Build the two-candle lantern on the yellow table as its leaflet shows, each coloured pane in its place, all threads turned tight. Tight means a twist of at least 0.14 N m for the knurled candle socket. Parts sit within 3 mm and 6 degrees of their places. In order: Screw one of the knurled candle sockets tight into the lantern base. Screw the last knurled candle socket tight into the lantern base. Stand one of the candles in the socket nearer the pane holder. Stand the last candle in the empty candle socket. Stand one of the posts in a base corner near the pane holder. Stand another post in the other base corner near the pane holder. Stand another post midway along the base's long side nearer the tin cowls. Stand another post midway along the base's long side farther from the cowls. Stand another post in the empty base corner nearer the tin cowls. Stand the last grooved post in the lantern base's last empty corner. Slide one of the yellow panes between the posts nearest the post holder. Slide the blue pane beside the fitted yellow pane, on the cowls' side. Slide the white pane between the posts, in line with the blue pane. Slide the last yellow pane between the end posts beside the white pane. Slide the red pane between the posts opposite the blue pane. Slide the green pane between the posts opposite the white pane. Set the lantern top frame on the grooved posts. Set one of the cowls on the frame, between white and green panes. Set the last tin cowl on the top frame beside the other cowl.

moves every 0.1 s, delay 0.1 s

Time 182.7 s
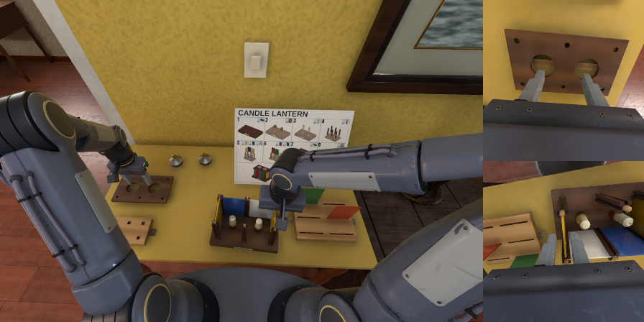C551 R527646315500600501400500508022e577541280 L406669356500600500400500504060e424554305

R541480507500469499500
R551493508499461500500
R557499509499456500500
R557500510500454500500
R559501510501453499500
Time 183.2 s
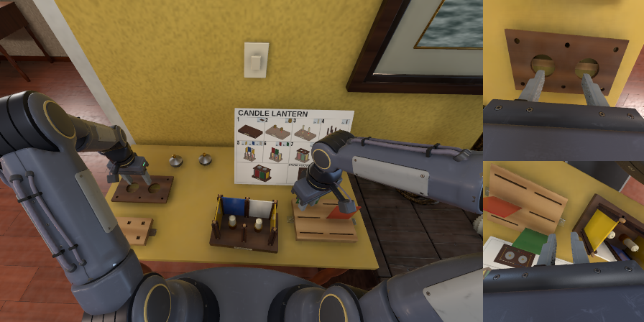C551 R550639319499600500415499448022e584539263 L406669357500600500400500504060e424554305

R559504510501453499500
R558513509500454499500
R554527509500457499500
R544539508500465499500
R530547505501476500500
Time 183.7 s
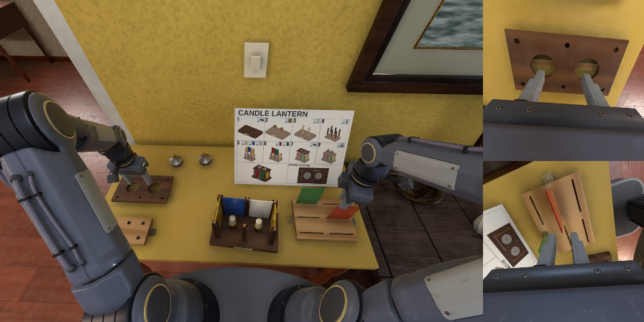C551 R579647325500600500478500402022e588540262 L406669357500600500400500504060e424554305

R517545502501485500500
R507535500e516515523
R501521500e510511515
R499509499
hold
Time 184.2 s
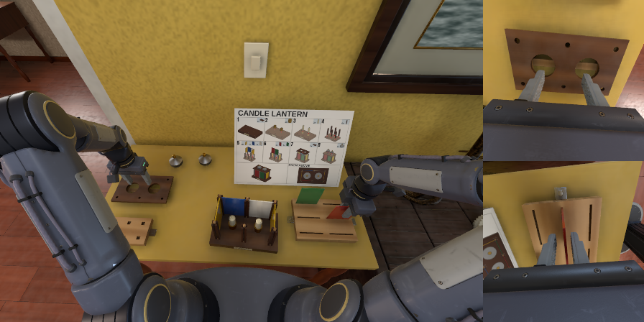C552 R586665326500600500496500400022e596548274 L406669356500600500400500504060e424554304

hold
hold
R500500500500500500478
hold
hold
hold
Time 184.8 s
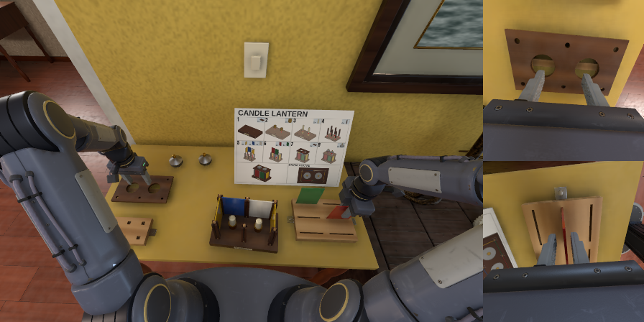C552 R586665326500600500496500400018e596548274 L406669356500600500400500503060e424554304

hold
hold
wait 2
R500491499
R499482499
R498468499
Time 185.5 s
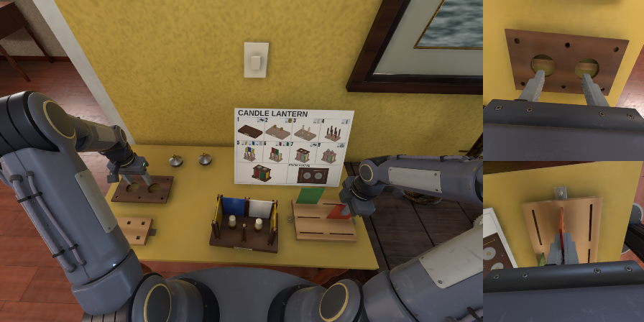C552 R586664326500600500496500400002e596548274 L406669356500600500400500504060e424554304

R495456498
R485447496
R472445494
R459445491500501500500
R449447489
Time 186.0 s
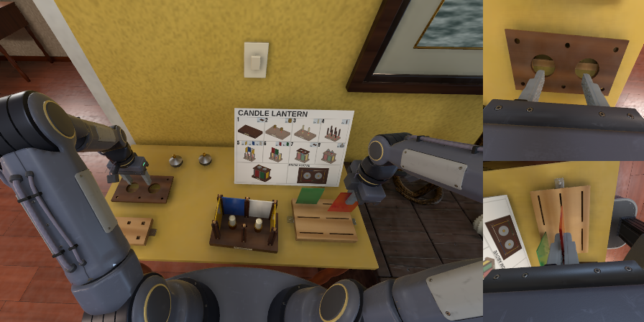C551 R579641325500600501496501400002e587540259 L406669356500600500400500503060e424554305

R441454488499502500500
R438465488
R438480488499502501500
R439492487500502501500
R439498487500502500500
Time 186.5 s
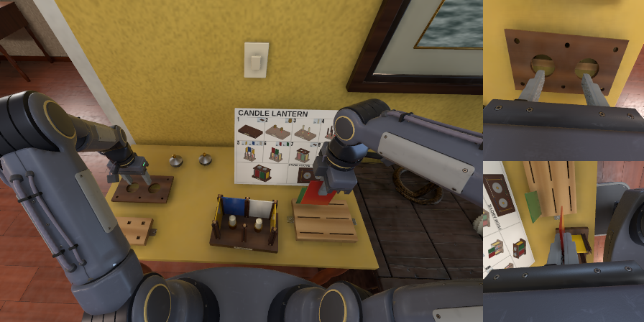C551 R550621319500600500494500400002e583538252 L406669357500600500400500503060e424554305

R439500488
R437501488500502501500
R439501488500502501500
R438500487500502501500
R441500488e474507547
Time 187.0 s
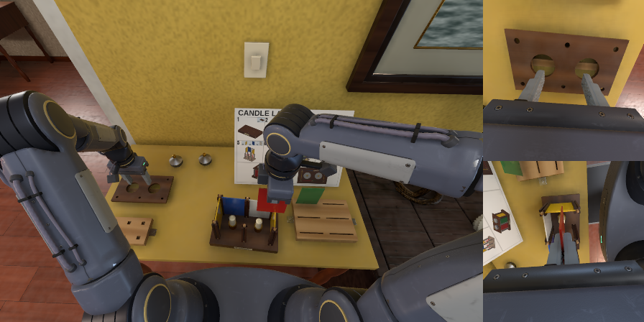C551 R518620313501600500490500400002e580539271 L406669357500600500400500504060e424554305

R448500489500501501500e472507540
R458500491
R474500494
R487502496
R495506498
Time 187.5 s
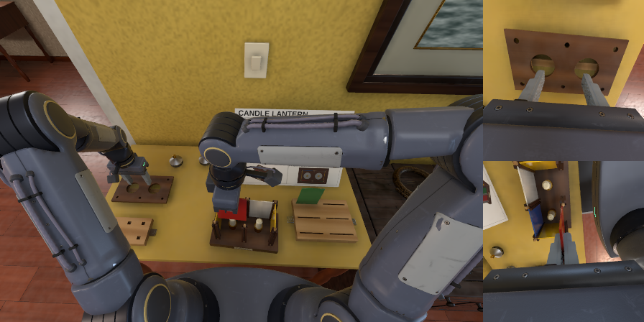C552 R494621308501600500489500401002e567542289 L406669356500600500400500503060e424554305

R499508499
R501506499
hold
hold
hold
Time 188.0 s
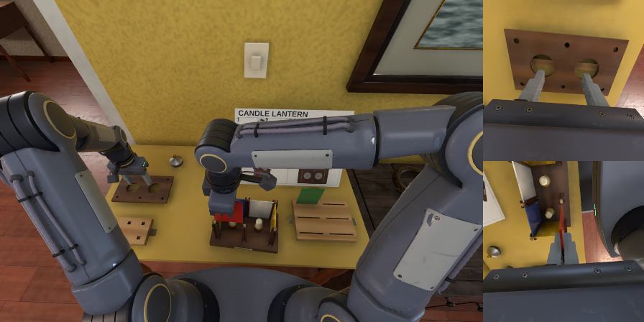C552 R493624308500600500489500401002e566543290 L406669356500600500400500504060e424554305

hold
hold
R502500499
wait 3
R501504499
R501510499
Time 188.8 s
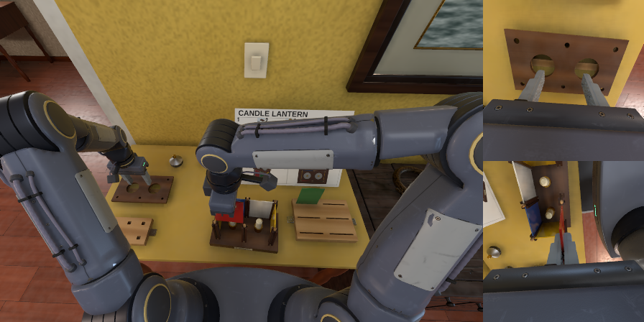C551 R493624308500600500489500401002e566543290 L406669356500600500400500504060e424554305

R501513499
R500512500
R500511499
R501509499
R501505499
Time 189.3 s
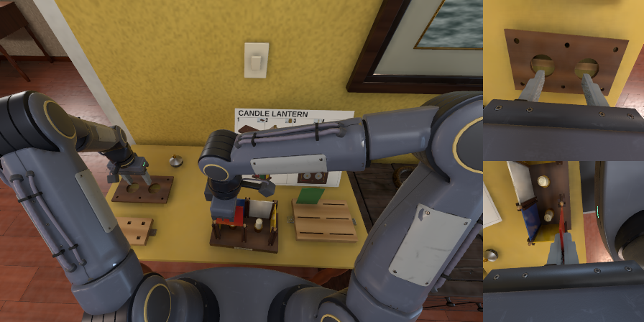C552 R493631308500600500489500401002e565544292 L406669356500600500400500504060e424554305

hold
hold
hold
R501507499
R501517499
R501529499
